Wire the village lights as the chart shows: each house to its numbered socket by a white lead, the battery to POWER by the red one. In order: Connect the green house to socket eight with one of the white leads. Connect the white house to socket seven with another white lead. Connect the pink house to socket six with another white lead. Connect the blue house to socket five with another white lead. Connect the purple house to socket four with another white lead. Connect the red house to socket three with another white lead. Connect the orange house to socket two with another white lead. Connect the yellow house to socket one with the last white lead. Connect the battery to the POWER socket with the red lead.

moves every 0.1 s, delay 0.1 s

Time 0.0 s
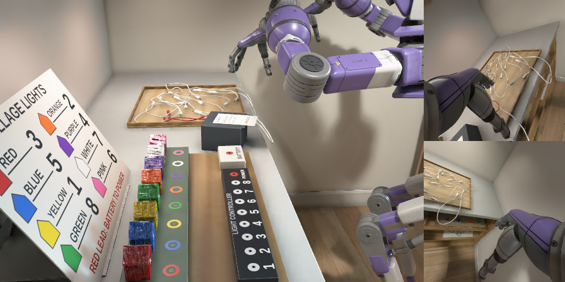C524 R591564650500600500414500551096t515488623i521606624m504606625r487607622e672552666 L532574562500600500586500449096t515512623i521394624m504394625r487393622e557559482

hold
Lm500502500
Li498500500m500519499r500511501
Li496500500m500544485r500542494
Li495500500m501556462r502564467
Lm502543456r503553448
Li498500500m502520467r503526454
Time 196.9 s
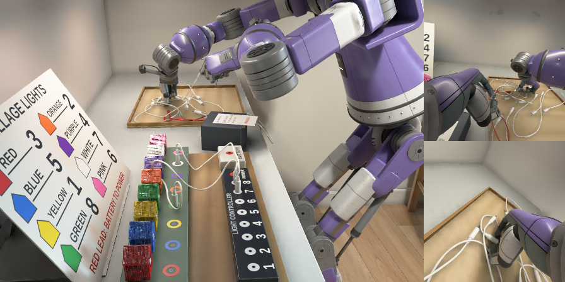C524 R459614598500600500495500600011t517527606i518564607m506543574r490540565e519545615 L502575543485575565597500522000t518465606i519445608m507455561r490456555e529546443

Ri502490496m500500497 Lm500500501r500500501
Rt501497502i499507503m500500502r500500502
Rt500494503i498511504r500500503
Rt500493503i498512504
Rt499494502i498508502
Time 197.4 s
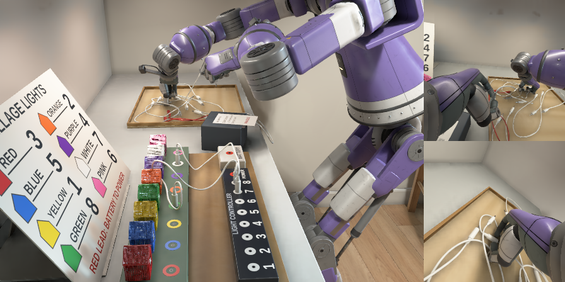C524 R459614598500600500495500600008t518530606i518564607m506543574r490540566e519545615 L502575543485575565597500522000t518465606i519445608m507455562r490456556e529546443

hold
hold
Rt500499501
Ri499501502
Rt500500501
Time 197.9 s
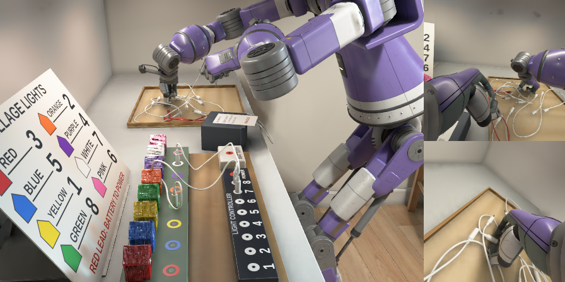C524 R459614598500600500495500600014t517526607i517568608m506543574r490540566e519545615 L502575543485575565597500522000t518465606i519445608m507455562r490456556e529546443

Rt500501500i500500501
Ri500500501
Rt500502499i500499500
hold
Ri500498500
Rt500502499
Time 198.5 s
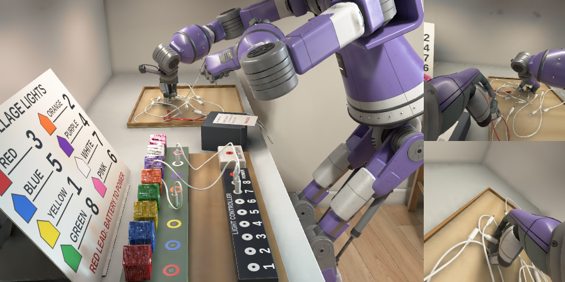C524 R459614598500600500495500600012t517528607i517567608m506543574r490540566e519545615 L502575543485575565598500522000t518465606i519445608m507455562r490456556e529546443

R500500500
Ri500498500
hold
hold
Rt500499500
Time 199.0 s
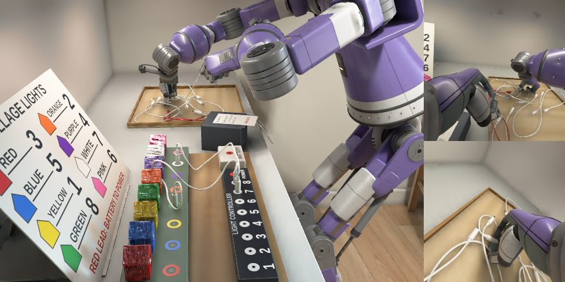C524 R459614598500600500495500600009t517530606i517565608m506543574r490540566e519545615 L502575543485575565597500522000t518465606i519445608m507455562r490456556e529546443

hold
hold
hold
hold
hold
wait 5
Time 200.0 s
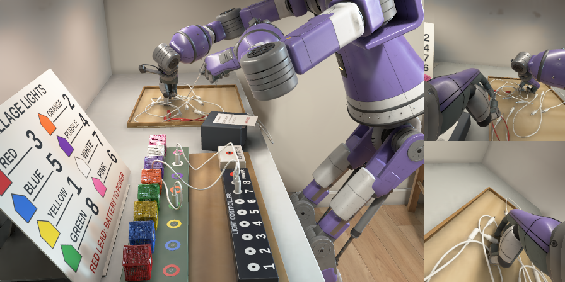C524 R459614598500600500495500600010t517529606i517565608m506543574r490540566e519545615 L502575543485575565597500522000t518465606i519445608m507455562r490456556e529546443

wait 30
Lt501491495i502509495r500501500
hold
hold
hold
hold
hold
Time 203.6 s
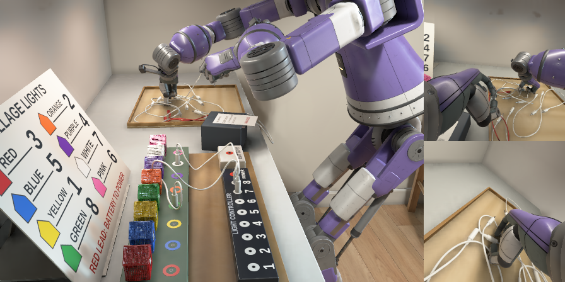C524 R459614598500600500495500600010t517529606i517565608m506543574r490540566e519545615 L502575543485575565597500522000t517465605i522445608m507455562r490457556e529546443

hold
hold
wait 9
Lt503492496
hold
hold
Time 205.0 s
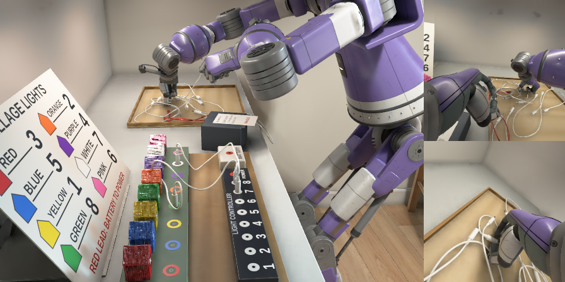C524 R459614598500600500495500600010t517529606i517565608m506543574r490540566e519545615 L502575543485575565597500522000t517465605i522445608m507455562r490457556e529546443

hold
hold
hold
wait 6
Rt501504501i501495500
hold
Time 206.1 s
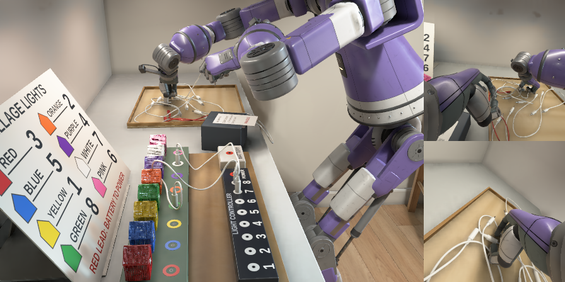C524 R459614598500600500495500600010t517529606i517565608m506543574r490540566e519545615 L502575543485575565597500522000t519465605i522445608m507455562r490457556e529546443

Rt500504500i500495500
Rt500503500i501495500
hold
Rt500502500
Ri500498500
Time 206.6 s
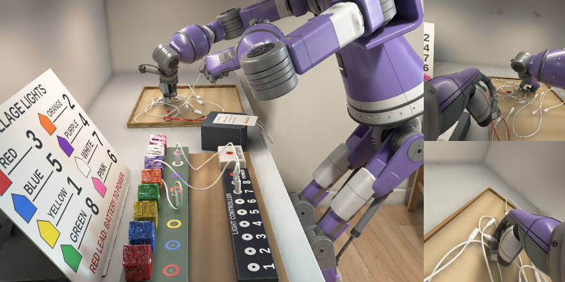C524 R459614598500600500495500600002t518533607i519557608m506543574r490540566e519545615 L502575543485575565597500522000t519465605i522445608m507455562r490457556e529546443

Rt501506497i501493496m500500499r500500499
Rt502514492i503485491m500500497r500500497
Rt502520487i504480486
Rt502517490i504483489m500500497r500500497
Rt501515492i503484490m500500497r500500497
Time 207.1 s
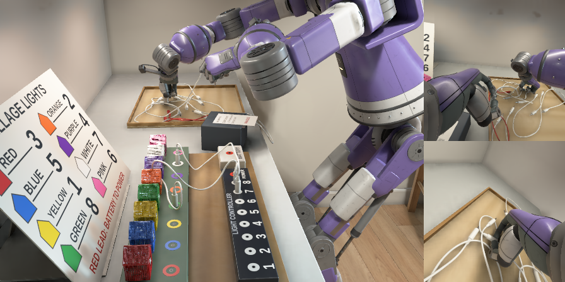C524 R459614598500600500495500600000t518536605i519555608m507544571r490540563e519545615 L502575543485575565598500522000t519465605i522445608m507455562r490457556e529546443

Rt501514493i503485491m500500497 Lt503491496
Rt501512494i503487492m500500497r500500497
Rt501511495i502488493m500500497r500501497
Rt501509495i502489494m500500497
Rt501508496i502490495m500500497r500501497
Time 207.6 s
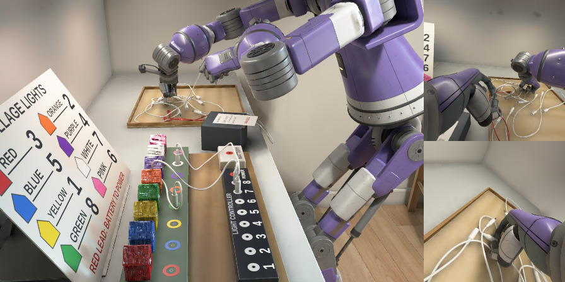C524 R459614598500600500495500600000t518536606i519555608m507544566r490541559e519545615 L502575543485575565597500522000t520465605i522445608m507455562r490457556e529546443

Rt501507496i502491495m500500497
Rt500506497i501492496m500501498r500501498
Ri501493496m500501498
Rt500505498r500501499
hold
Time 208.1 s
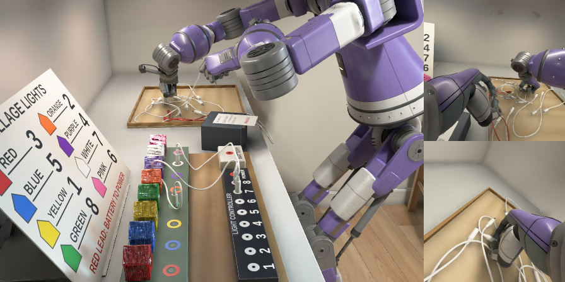C524 R459614598500600500495500600000t517535606i519555609m507545563r490542556e519545615 L502575543485575565597500522000t520465605i522445608m507455562r490457556e529546443

R503496500t501512494i502488492m500500501r500500501 L495495497500498500500
R508489500t503519489i504482487m500500502 L488488492500495500500
R521482500t503521487i504480485m500500501r500500501 L481480487500493500500
R537480499r500501500 L477476484500491500500
R547476498t503521487i504480485m500500499r500501499e517491530 L474473483500490501500e496481495
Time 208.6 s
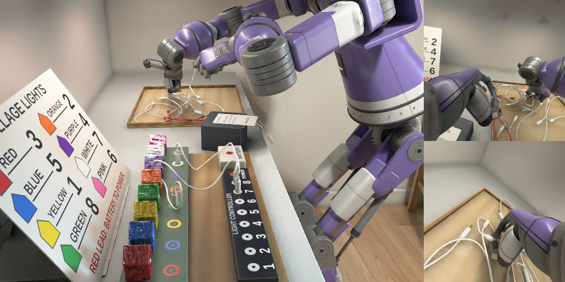C524 R465608598500600500495500600000t518536606i519554608m507545564r490542557e521544619 L497569540481575564596499529000t520465605i522445608m507455562r490457556e529543442

R549471497500500500500e513479528 L474473482500489501500e497480496
R542461490500496501500e505465521 L475474479500489500500e499482494
R532451480500491502500e497454512 L476476474500488500500e502485491
R518447471499487503500e490448499 L480481469500488501500e506488488
R506445466499484504500e487443491 L483484465501487501500e510489485
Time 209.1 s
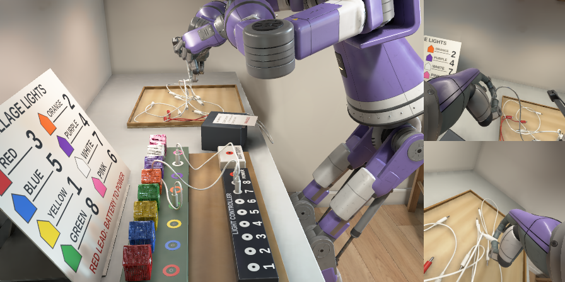C524 R486589592496600500486500599000t518536606i519555609m507545563r490543556e525531631 L483556528468574559588500548000t520465605i522445608m507455562r490457556e528534439

R499445462498482505500e488439484 L486488463501487501500e513492483
R497446460498481506500e492438481 L489494461500487500500e515495482
R498450457497480507500e496448481 L491502461500488500500e517499482
R498454454496478508500e498464483 L493510461500488500500e519503482
R497461450493477509500e498478486 L495516462500488501500e520505483
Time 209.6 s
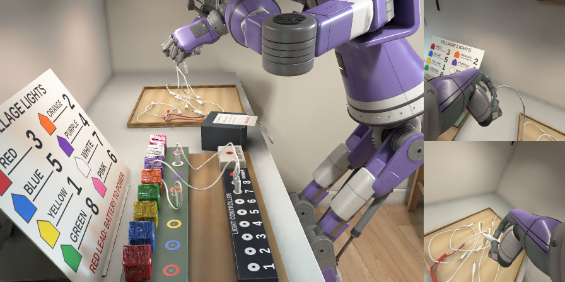C524 R485562571486599493454500589000t518536606i519555609m507545563r490543556e521502624 L476553508455573551575500566000t520465605i522445608m507455562r490457556e535530430

R496466445491476511500e497484487 L496519463500489501500
R496479442489475512500e494495486 L499524466500490501500
R496491439487475513500e490509488 L501527467500490501500
R495507440484476512500e488521489 L503529470499491501500
R494521442482478511500 L504531472498491502500
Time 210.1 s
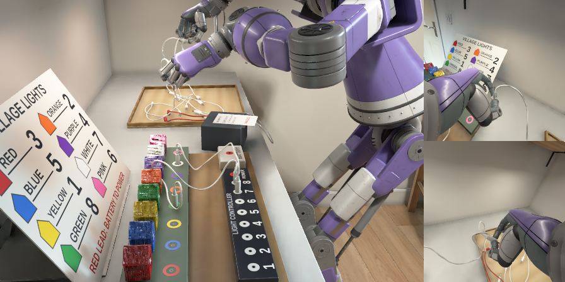C524 R483550541474591467421500561000t518536606i519555609m507545563r490543556e518496616 L475564489445573542561501579000t520465605i522445608m507455562r490457556e546534422

R494533445481479510500 L506534473498492502500
R495542448481482509500e488548490 L506535473499492502500
R496547454482485508500 L505535478499493501500
R496552458482486507500e499572493 L504537483499495501500
R496551464483488505500e507579497 L503535490499497501500
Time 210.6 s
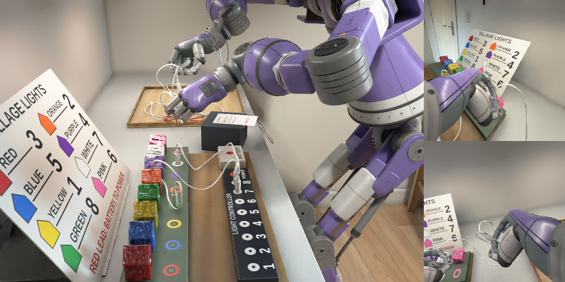C524 R480568513478572434405500532000t518536606i519554609m507545563r490543556e511516610 L478582476438572532550504586000t520465605i522445608m507455562r490457556e555540418

R496548469485490504500e514577496 L501532496
R497533479490493504500e514554497 L501521500i499510493
R499515492 L500508500t501492497i499510494
R500504499498500501500
R500502501
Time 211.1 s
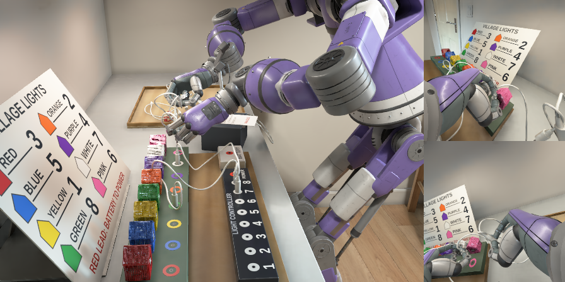C524 R479583501484558420402499519000t518536606i519554609m507545563r490543556e516545608 L478593474437571531549505587000t520466606i524446607m507455562r490457556e557544419

Lt502491496i497509494
R499501501
hold
hold
hold
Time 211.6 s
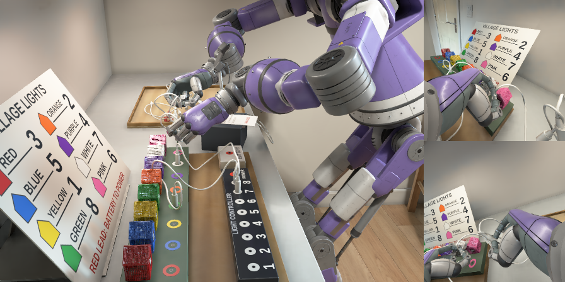C524 R479584501484557420402499520000t518536606i519554609m507545563r490543556e516546608 L478593474437572531549505587000t521466606i522446607m507455562r490457556e556544419

L500505500503500498500
L500510499506500497500
L500512499505500497500
L500511499503500498500
L500509500
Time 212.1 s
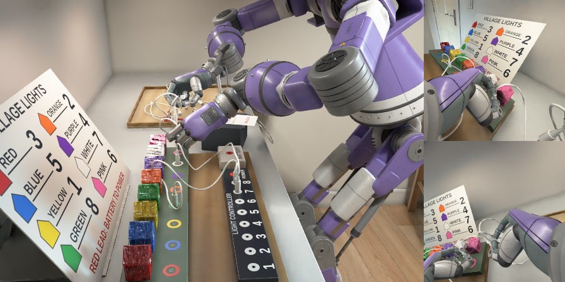C524 R479584501484557420402499520000t518536606i519555609m507545563r490543556e516546608 L478597474440572535549498587000t521466606i522446607m507455562r490457556e558545419

L500506500
L500503500
hold
hold
L501503500e498498500
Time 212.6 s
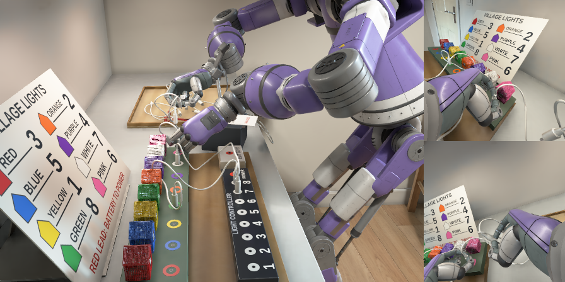C524 R479584501483557420402499520000t518536606i519555609m507545563r490543556e516546608 L478599474440572535549498587000t521466606i522446607m507455562r490457556e558545419

L501505500
L500505500t501489494
Lt501487493i499511493
Lt501485492i499513492
Lt501483491i500515490
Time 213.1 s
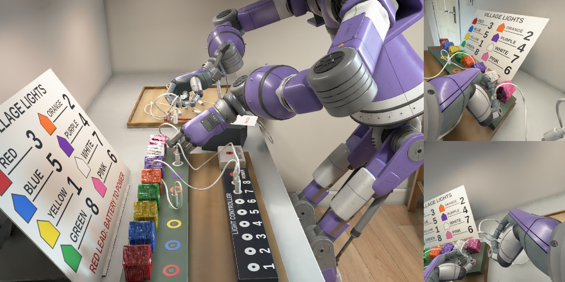C524 R479584501484557420402499520000t518536606i519555609m507545563r490543556e516546608 L478600474440572535549498587000t521465605i520445607m507455562r490457556e557545419

Lt502482490i503516489
Lt502483491i503516490
L501500501t501493497i501507496
L501499501t500501500i501500500
Lt500502500i500499500
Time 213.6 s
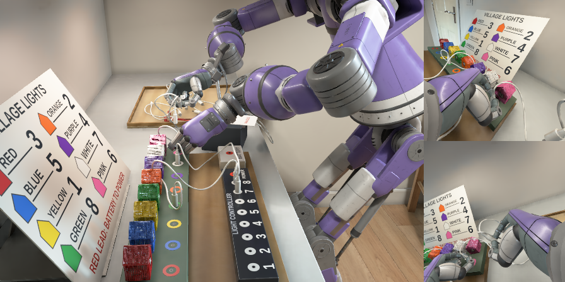C524 R479584501484557420402499520000t518536606i519555609m507545563r490543556e516546608 L478600474440572535549498587000t520465606i519444608m507455562r490457556e557545419

Lt500502500i500499499
L503496499t501503500i500498499
L506492497t500504500i500495499m500500501
L508490496t499509501i499489500m500501505r500502505
L509490495t497506501i498491500m500501506r500503506
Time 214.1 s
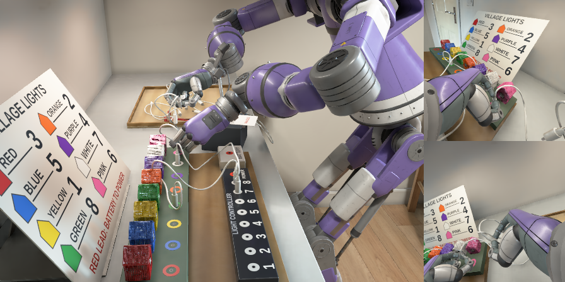C524 R479584501484557420402499520000t518536606i519555609m507545563r490543556e516546608 L480597473440572535549498587007t521469606i519440607m507455563r490457556e558544418

L506493497t497502500i498495500m500500506r500502508
Li499499500m499500506r500501506
Lm499501505
Lm500501504
Lm500500502r500500501
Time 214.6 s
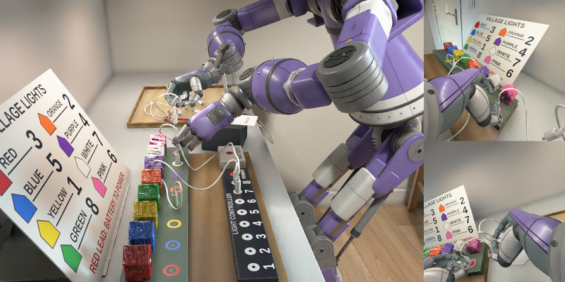C524 R479584501484557420402499520000t518536606i519555609m507545563r490543556e516546608 L482595472440572535549498587013t517473606i517433607m506456572r490460565e560542416

hold
Lm500500501
Lt500499500i500501500
L499502501
L497504501t500493498i501507498m500500498r500500499
L495506502t500498500i500503500m500500501r500500501
